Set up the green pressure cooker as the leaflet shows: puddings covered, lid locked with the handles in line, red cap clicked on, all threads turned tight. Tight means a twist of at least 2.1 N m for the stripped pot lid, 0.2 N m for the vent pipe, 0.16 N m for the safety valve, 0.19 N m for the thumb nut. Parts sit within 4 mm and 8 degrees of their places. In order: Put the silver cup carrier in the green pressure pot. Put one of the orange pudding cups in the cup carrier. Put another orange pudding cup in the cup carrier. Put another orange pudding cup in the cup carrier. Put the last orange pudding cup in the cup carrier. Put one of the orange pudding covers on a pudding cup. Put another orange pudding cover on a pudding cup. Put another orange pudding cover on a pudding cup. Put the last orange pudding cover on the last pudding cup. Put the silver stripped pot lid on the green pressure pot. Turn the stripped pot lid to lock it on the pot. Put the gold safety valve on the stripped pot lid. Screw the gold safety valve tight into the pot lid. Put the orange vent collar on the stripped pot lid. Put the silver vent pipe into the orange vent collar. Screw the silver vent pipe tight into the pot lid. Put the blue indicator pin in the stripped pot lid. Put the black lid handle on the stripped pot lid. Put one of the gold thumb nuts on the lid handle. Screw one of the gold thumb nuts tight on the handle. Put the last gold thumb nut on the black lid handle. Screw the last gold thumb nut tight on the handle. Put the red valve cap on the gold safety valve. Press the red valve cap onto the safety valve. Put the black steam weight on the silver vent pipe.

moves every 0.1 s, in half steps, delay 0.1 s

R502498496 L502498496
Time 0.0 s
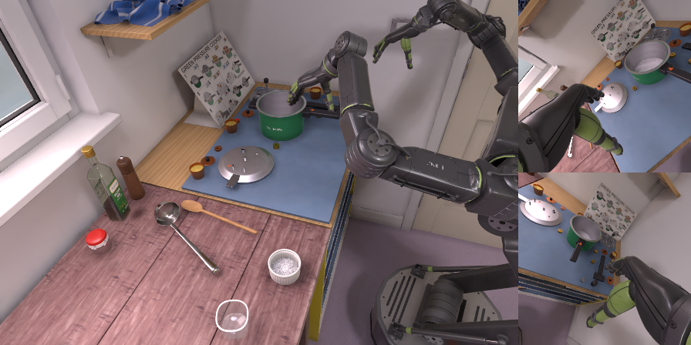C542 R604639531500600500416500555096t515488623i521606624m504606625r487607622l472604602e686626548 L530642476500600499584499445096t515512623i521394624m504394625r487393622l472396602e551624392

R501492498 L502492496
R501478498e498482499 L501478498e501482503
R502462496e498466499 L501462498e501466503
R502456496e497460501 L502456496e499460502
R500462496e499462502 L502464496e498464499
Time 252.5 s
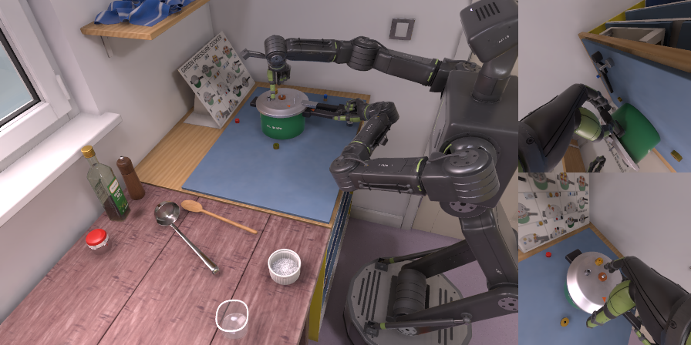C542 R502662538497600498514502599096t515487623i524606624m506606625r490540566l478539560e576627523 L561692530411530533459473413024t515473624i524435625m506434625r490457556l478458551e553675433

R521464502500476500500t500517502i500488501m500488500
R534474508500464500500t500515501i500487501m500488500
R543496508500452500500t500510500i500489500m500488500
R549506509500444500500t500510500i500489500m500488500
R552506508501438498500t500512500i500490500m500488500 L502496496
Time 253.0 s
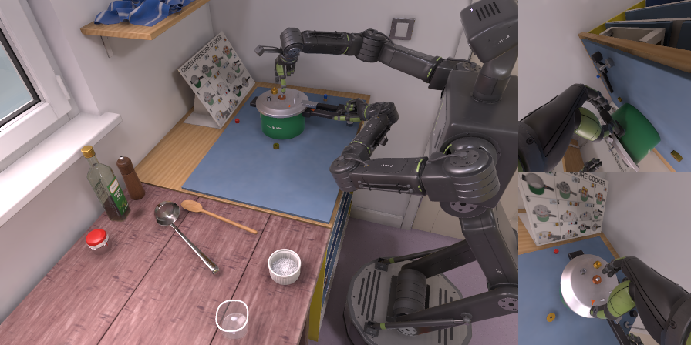C542 R510658540497600498482502598069t515506625i524589626m506590625r490540566l478539560e586627538 L561692531411530533459473413024t515473624i524435625m506434625r490457556l478458551e553675433

R554506509501432498500t500511500i500489500m500488500e585514577
R557508510500430500500t500499500i500500499m500499500e592516572
R559506511500430500500t500503499i500497499m500497499r500500499l501500499e596518563
R560506509500428500500i500495500m500495500r500500501l501500500
R558506509500428500500i500495501m500495500
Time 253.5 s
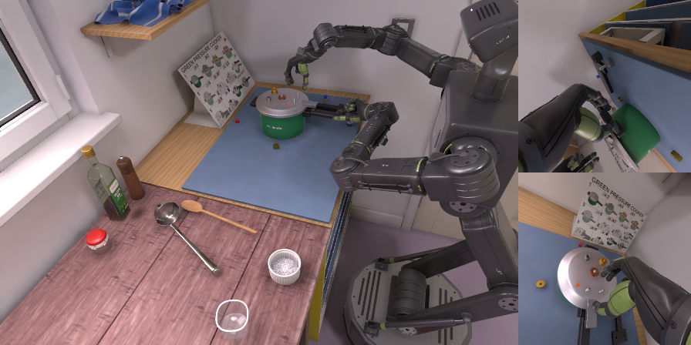C542 R525661544499600498426501567050t515515624i524580625m506580625r490540565l479539559e610632558 L561692531411530533458473413024t515473624i524435625m506434625r490457556l478458551e553675432

R557508510501428498500t500503500i500496500m500496500r500500501
R556508512501428498500t500504500r500500499
R557506510500428500500t500501501r500500499
R559506511500430500500t500502500i500497500m500498500l500500499
R559508511500430500500t500499500i500500501m500500501l499500500 Lt499489497i500504499
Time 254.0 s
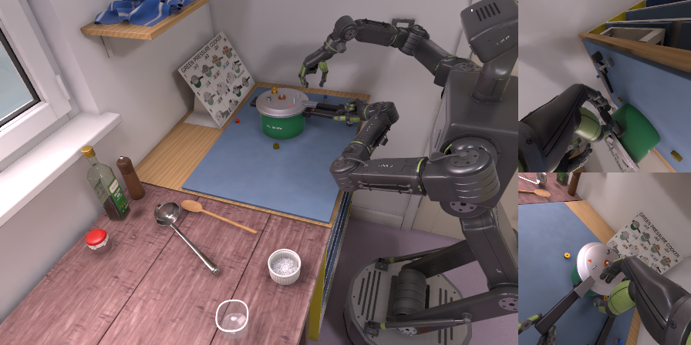C542 R541664548500600498400501505039t515520624i524574625m506574625r490540566l479539560e633638566 L561692531411530533458473413024t515473624i524435625m506434625r490457556l478458551e552675432

R558508513500428500500m500501500l500500501
R556506512500426500500i500501500m500501500r500500501l500500501e538502505
R557508510502428501500 Lt498491498i499502499
R559508511502428501500 Lt498493499i499501500m499507498
R559508511500428500500
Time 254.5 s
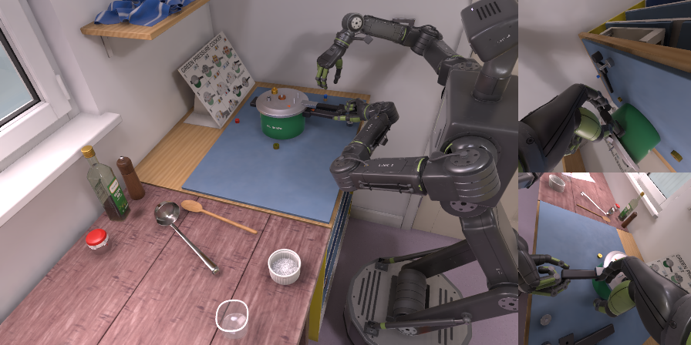C542 R555666552500600500415500447040t515519624i524574625m506575625r490540566l479539560e646639567 L561692530411530533458473413024t515473624i524435625m506434625r490457556l478458551e552675432

R557506510500428500500
R557508510500426500500
R559510511501426498500
R559514511501428498500
R557520510500430500500
